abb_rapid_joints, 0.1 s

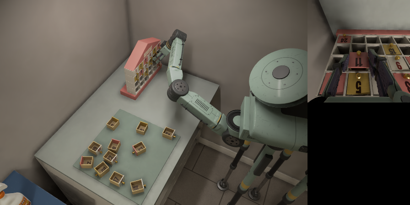R joints 11 110 84 71 -77 -89 -67, 747 -475 179, 53 -13 -84, 24 97 0, 49. Torso joints 556. Base. Camera 431 787 1255, 18 -62 -76, -97 -26 -1
MoveAbsJ [10.5,110.2,84.2,71.2,-76.6,-89.3,-67.5], vmax, fine, tool0;
g_MoveTo 48.9;
Set_torso [555.7];
Set_base [0.0,0.0,0.0];

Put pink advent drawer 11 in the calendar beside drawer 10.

g_MoveTo 59.1;
Set_base [-0.1,-0.1,0.0];
